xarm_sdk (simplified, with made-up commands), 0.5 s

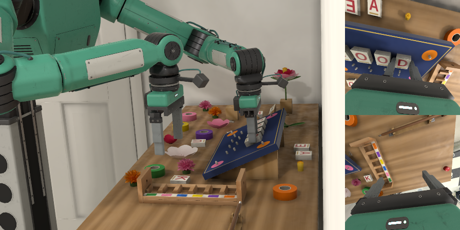R 515 -288 197, -1 -1 -100, 0 -100 1, 110. L 627 68 104, 4 0 -100, 11 -99 0, 37. Base. Camera 972 -1443 578, -35 90 -25, 94 34 -8
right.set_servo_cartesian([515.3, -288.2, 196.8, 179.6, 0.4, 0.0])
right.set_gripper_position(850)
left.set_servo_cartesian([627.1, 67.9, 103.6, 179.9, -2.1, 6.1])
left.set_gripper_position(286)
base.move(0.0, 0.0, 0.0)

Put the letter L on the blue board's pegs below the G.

right.set_servo_cartesian([515.7, -288.1, 196.7, 179.6, 0.4, 0.0])
left.set_servo_cartesian([628.1, 67.4, 104.0, 180.4, -2.3, 6.1])
left.set_gripper_position(402)
base.move(0.1, 0.0, 0.0)
